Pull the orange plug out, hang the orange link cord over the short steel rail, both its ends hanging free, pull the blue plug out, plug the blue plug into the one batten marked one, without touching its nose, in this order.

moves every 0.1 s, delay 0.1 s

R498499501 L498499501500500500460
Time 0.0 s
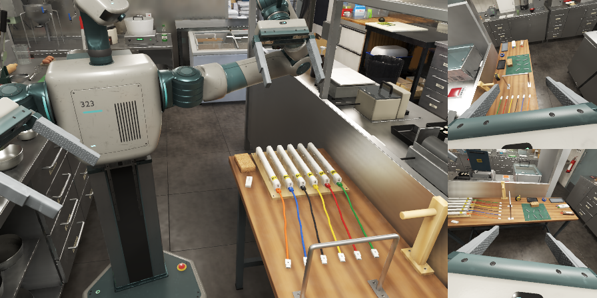C530 R444579358579561497494502400128e335602352 L545564444518565426403501477128e565575550

L499504503502500500460
L499512506504500501460
L501528513509500502460
L502545520515501503460
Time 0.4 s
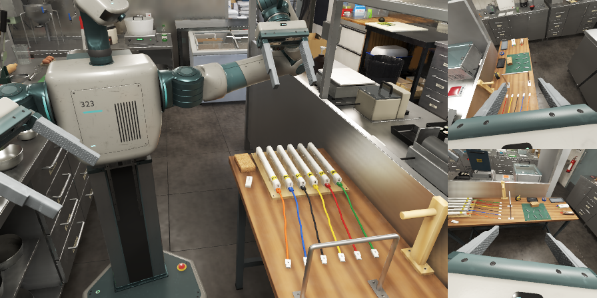C530 R444579358579561497494502400128e335602352 L545567445518567428403501477072e564575551

L503559527520501504479
R499499501 L503566530523501505500
L503569531524501505500
L503569531524501505500e491494512
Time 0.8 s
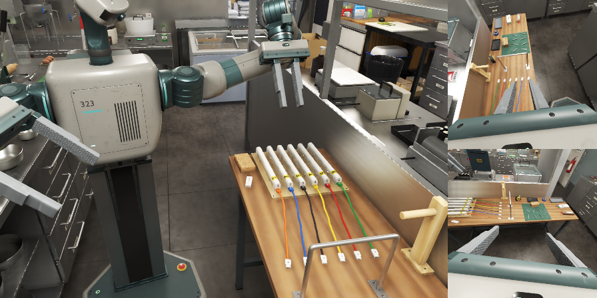C530 R444579358579561497494502400128e335602352 L547586453513582444402501478036e558573561

L503569532524501505500e494494506
L503568533524501504500e498495501
L504568533524500504500
R498499501 L503567533524501504500
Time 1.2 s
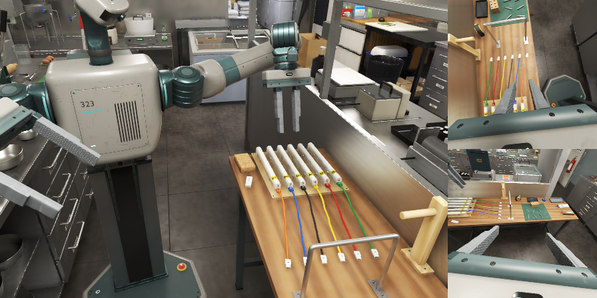C530 R444579358579561497494502400128e335602352 L548610463507595469402501480036e554570565

L504566533524501505500
L503565533524501505500
L503565532524500504500
L503565532524501504500
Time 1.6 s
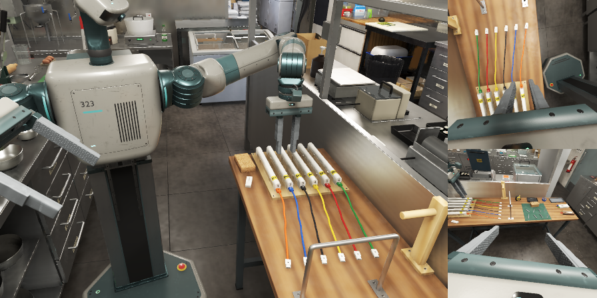C530 R444579358579561497494502400128e335602352 L550632474501600496402500481036e556568563

L503563530521501504500
L502562527518501503500
L501560523513500502500
L499558519509500501500
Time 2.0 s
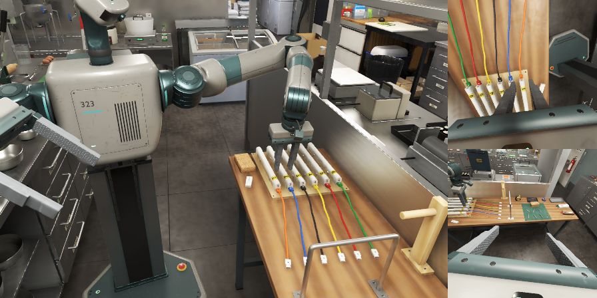C530 R444579358579561497494502400128e335602352 L551654484496598520402500482036e562570554

L498550515
L497539510
L498525506
hold
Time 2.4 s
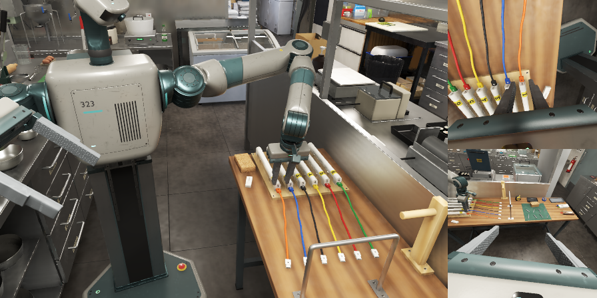C530 R444579358579561497494502400128e335602352 L551671488495596526402499482036e565573549

hold
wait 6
L498498501
L497498501
hold
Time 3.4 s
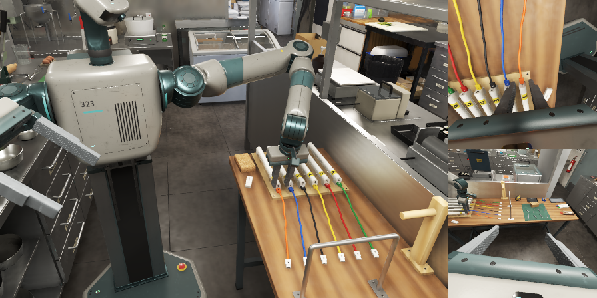C530 R444579358579561497494502400128e335602352 L551673489495597525402500482036e565573549

hold
hold
L499502501
L499506502
L499511503
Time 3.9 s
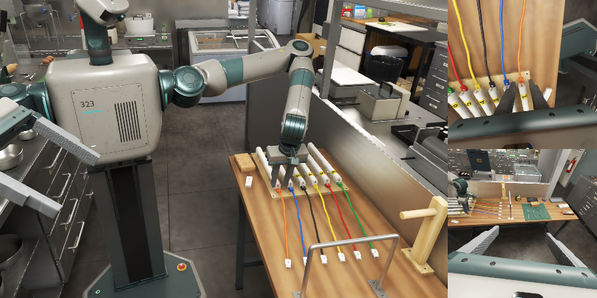C530 R444579358579561497494502400128e335602352 L550673489495597525402500482036e565573549

L499514504
L500516504
L500516504
L500514504
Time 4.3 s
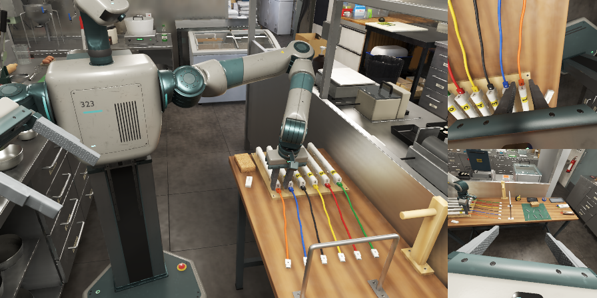C530 R444579358579561497494502400128e335602352 L550678490495597526402500482036e566575548

L499511503
L499507502
hold
hold
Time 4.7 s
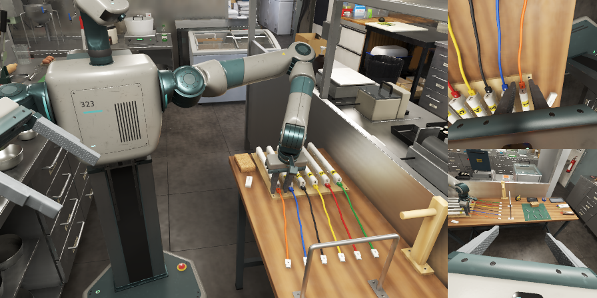C530 R444579358579561497494502400128e335602352 L551682491495597525402500482036e566575547

hold
L499499501500500499464
hold
hold
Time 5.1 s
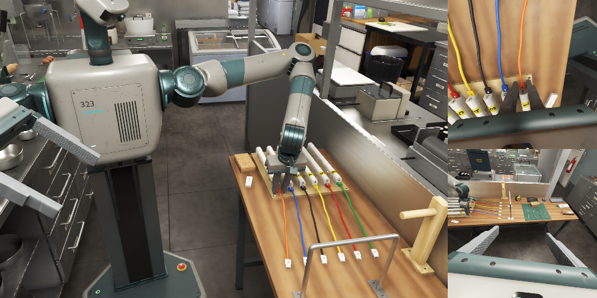C530 R444579358579561497494502400128e335602352 L551682491496597525402500482015e566575547

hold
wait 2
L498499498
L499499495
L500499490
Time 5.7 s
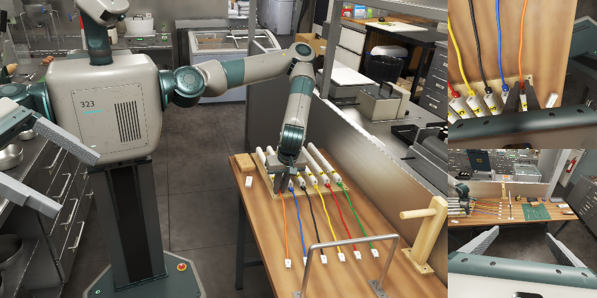C530 R444579358579561497494502400128e335602352 L551682491496597526402501482015e566576547

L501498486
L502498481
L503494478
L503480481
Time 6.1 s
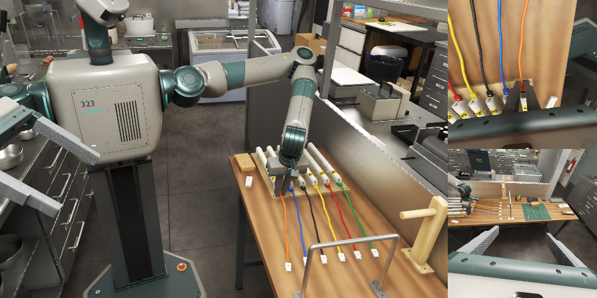C530 R444579358579561497494502400128e335602352 L551682486496597526402500482015e568578544

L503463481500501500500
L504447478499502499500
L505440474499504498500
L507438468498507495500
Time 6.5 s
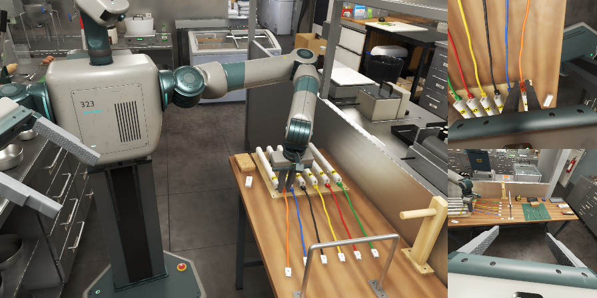C530 R444579358579561497494502400128e335602352 L553670479497597525401501483009e568579543

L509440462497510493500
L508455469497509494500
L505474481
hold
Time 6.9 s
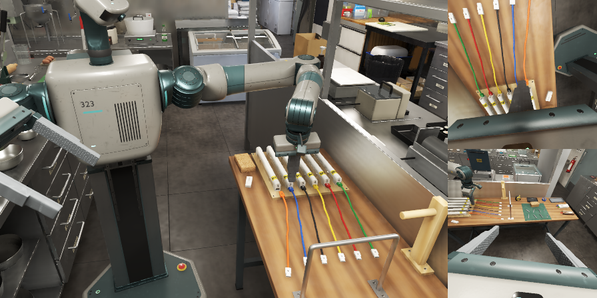C530 R444579358579561497494502400128e335602352 L556652468505598521401507492000e571583537

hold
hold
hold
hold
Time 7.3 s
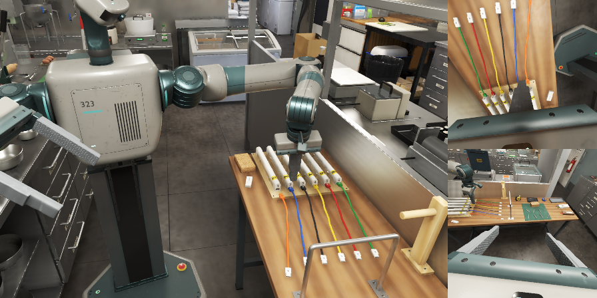C530 R444579358579561497494502400128e335602352 L557651467506598521400507493000e571584536

L498505505499500500536
L497512510498500501500
L495525520496499502500
L493536527494498503500
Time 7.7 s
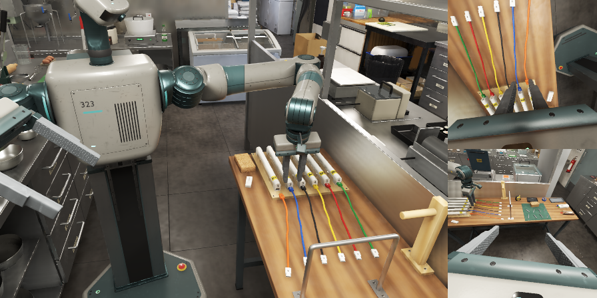C530 R444579358579561497494502400128e335602352 L556654469505598520400506493036e571583537

L492546534493498504500
L492548535493498504500
L493545528494499503500
L494539520496499502500
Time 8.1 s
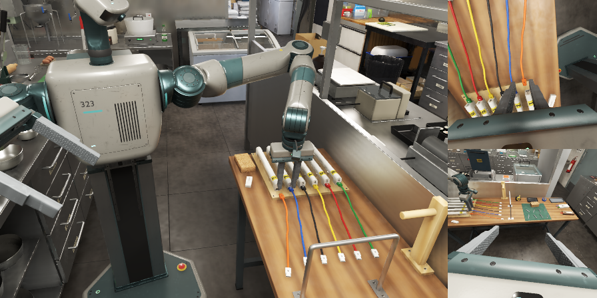C530 R444579358579561497494502400128e335602352 L554669479500599513400502490036e565573548

L496531511497500501500
L498524506
L499518503
L499514502
